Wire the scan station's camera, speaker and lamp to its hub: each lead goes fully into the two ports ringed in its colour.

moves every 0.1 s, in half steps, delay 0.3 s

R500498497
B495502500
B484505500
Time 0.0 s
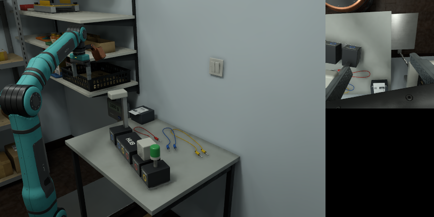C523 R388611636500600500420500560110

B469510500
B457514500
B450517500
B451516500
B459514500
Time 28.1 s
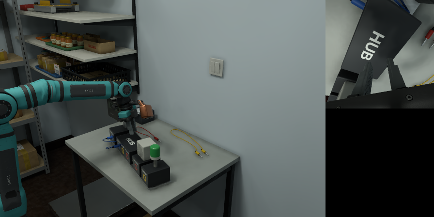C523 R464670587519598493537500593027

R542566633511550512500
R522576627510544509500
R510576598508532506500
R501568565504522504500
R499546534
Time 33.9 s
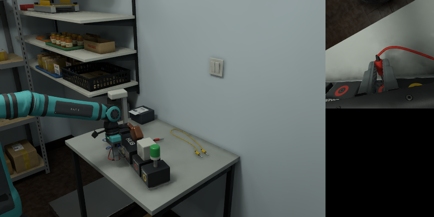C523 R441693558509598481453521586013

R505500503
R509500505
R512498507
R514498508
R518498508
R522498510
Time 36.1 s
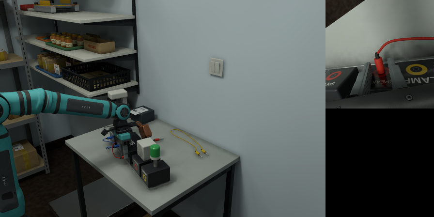C523 R451693563508598481453521586031

R474446497504500500497
R469414515515498502500
R472398542526496503500
R502402576534496500500
R533420598535498498500
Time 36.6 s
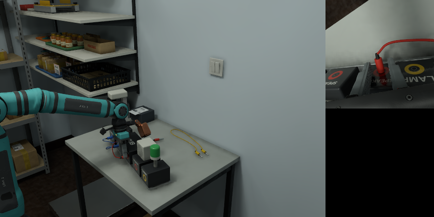C523 R449690563509598482453520586028

R571448606528502494500
R595470603520506492500
R610490598513510491500
R615502593510512489500
R616514594508514486500
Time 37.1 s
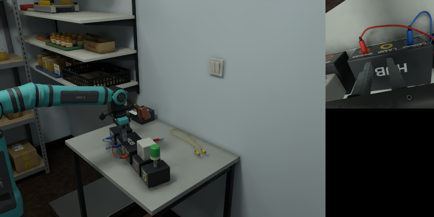C523 R451673577509600501452503587028

R609522596509516484500
R598534602507516481500
R584544604509516482500
R562552589507514483500
R540552565506510487500
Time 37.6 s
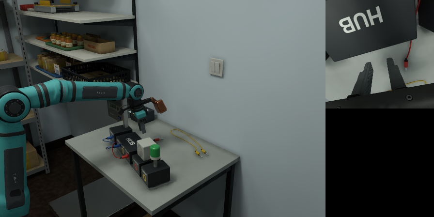C523 R474674597517598507459500591028

R520538538
hold
hold
hold
hold
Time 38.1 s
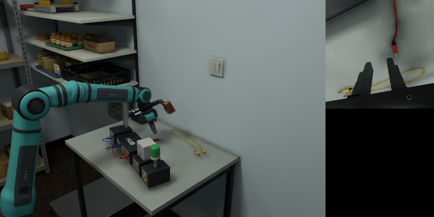C523 R487684613527596509467500595028

E507500
E528500
E559500
E592500
E620500
E638500
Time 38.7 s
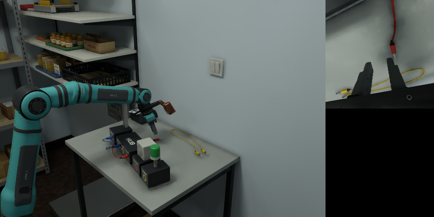C523 R487685614528596510468500595028

E644500
E638500
E619500
E590500
E554500
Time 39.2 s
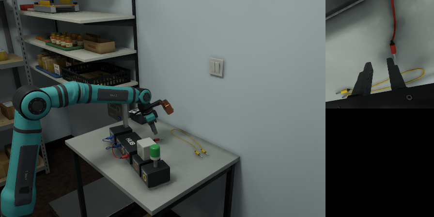C523 R487685614528596510467500595028

hold
hold
hold
hold
hold
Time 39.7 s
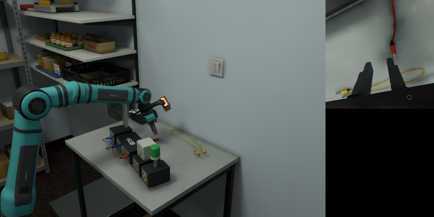C523 R487685614528596510467500595028

hold
R501512524501498498500
R504528548500494496500
R507552559501494496500
R506568552501494496500
R502568533502496497500
R498562516
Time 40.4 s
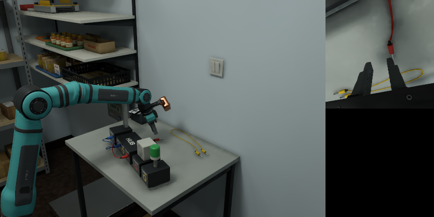C523 R487686617529595510467500594028

R498546506
R497534500
hold
R498508499
R498502499
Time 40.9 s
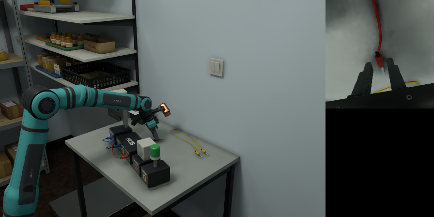C523 R488699624530595511464500593028

R498500499500500500472
hold
hold
hold
hold
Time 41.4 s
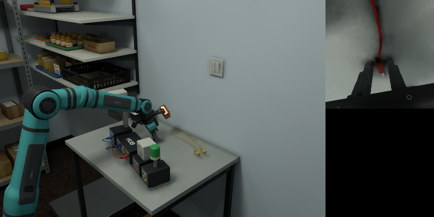C523 R488702624530595512464500593022

hold
R501472496500498500500
R503444490499496502500
R499412474499490504500
R493394460498486506500
R482386444497480508500
R473386431497478508500
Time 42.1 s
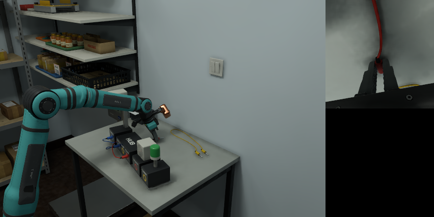C523 R489699623530595512463500593013

R462388420496476507500
R452394411498478506500
R440402405497482503500
R432414400499486501500
R423430396500490497500
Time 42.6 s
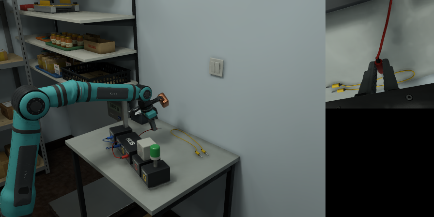C523 R485678612524596513451500587013

R418446393503494494500
R413464390504498493500
R408480389505500493500
R403498391
R402510389498500494500
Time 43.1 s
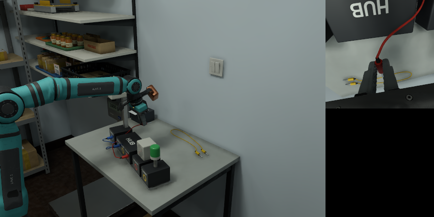C523 R474663595522596515443500582013

R406526388493502492500
R415538386488502489500
R433554384480504486500
R452568383472506482500
R476574391465506478500
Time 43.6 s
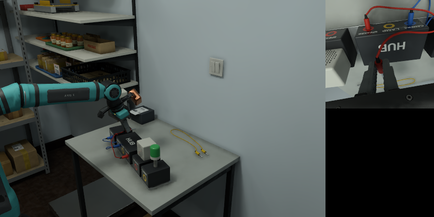C523 R454661570527595517443502582013

R495576399462508475500
R510576411461508473500
R521574421461508471500
R532570433463506472500
R540566444464506474500
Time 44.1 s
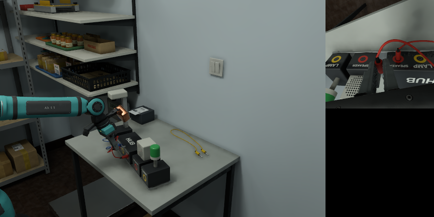C523 R445673550537593501447521582013

R543554463472504480500
R540542480480502484500
R528526493
hold
hold
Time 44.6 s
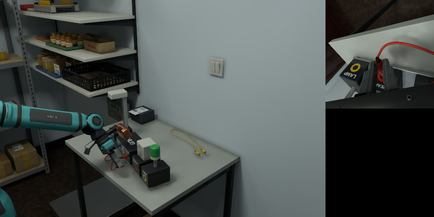C523 R451689535554580474458552575013

hold
hold
R503498500
R507498501
R511498502
R514498505
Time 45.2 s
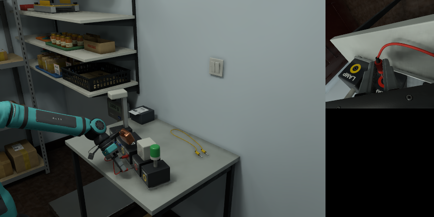C523 R454693534557577470460557572013

R516498506
R517498508
R520498510
R525498514
R530500514
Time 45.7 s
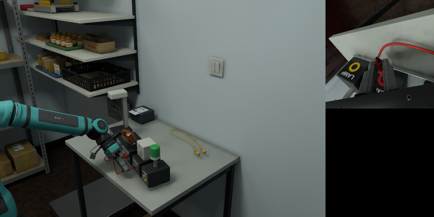C523 R457693535557577470460557572013

R530500514
R532500515
R530500514
R523500510
hold
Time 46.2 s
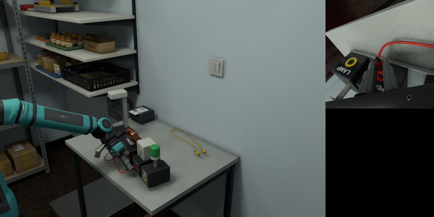C523 R462693537557577470460557572013

hold
hold
R507498501
R501498499501498496518
R499498499
hold
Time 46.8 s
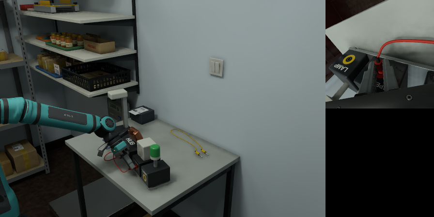C523 R464693539555577469460557572013

hold
R493492496500500500500
R483472498504502501500
R469450502509504505500
R454432515522508509497
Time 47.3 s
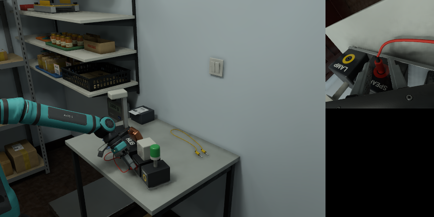C523 R464693539557576470461557572031

R444426533535514515500
R447432552544518517500
R455442567548520517500
R469452575548522513500
R481458578550524507500
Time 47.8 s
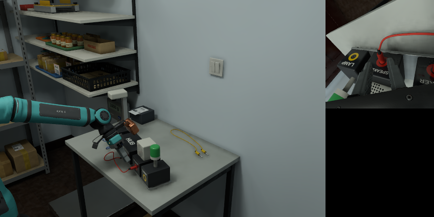C523 R457682542551583477462546581028

R499464583546528501500
R520468587541534497500
R550474588534542491500
R578480588526548488500
R605488583516554484500
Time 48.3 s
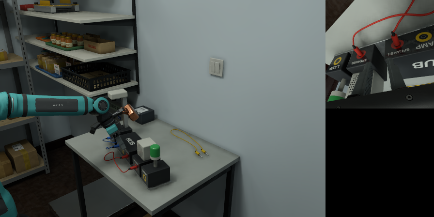C523 R452674557544590498475514596028

R624496579507558481500
R639504571501558481500
R646510563498558482500
R648514558496556482500
R649518551495556483500
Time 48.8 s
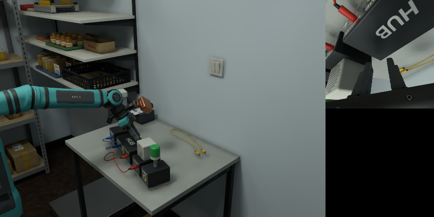C523 R471671574551586493511501599028

R649522549492554483500
R649526547491552483500
R648528545490552484500
R647532543489552485500
R646534538488552485500
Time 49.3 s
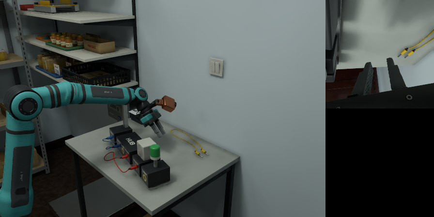C523 R501675586553579470549500587028

R645540535485552487500
R640546530484550487500
R629552523486546490500
R602552509488536492500
R573546497491526495500
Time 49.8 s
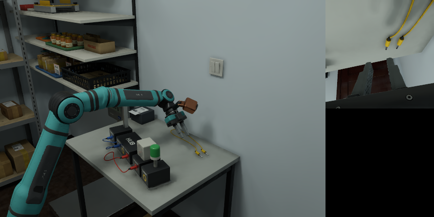C523 R531682594545571446577500564028

R541530492
R518514495
hold
R499498498499500498500
hold
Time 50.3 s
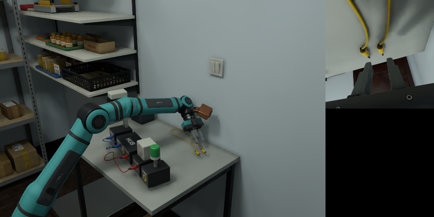C523 R549691596534566433589501546028

hold
R502502496506500503500
R507508492516500507500
R512520484519498510500
R514528480520498509500
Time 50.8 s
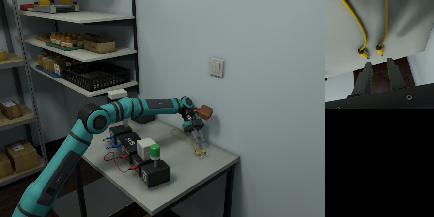C523 R549692596535566433589500546028

R511534479
R508534483509500504500
R506528484
R504520488
R502512492
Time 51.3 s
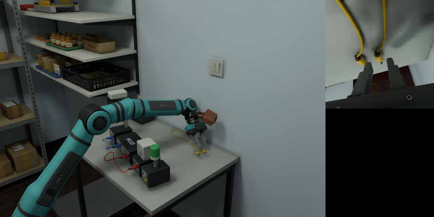C523 R552697593531574441588500547028

hold
hold
R497496499500500500472
R497496499
hold
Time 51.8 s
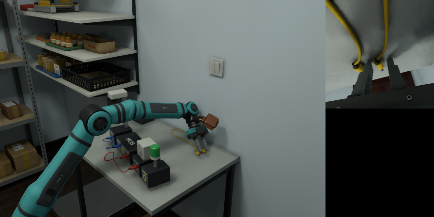C523 R553701591531575442588500547028

hold
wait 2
R484474494500496500500
R468452488500492500500
R438428481500484500500
R410420477502476499500
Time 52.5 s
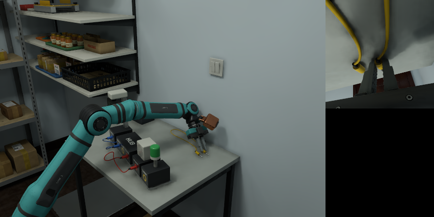C523 R553701591531575442588500547012

R387424472500468500500
R374430471500462500500
R369440473500460500500
R365446475500458500500
R363452472503456501500
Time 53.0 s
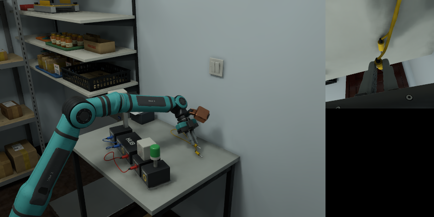C523 R538688587539575447581500559012

R361454472502456501500
R360458472502456502500
R360460472500456500500
R359464472500454500500
R357466471500454500500
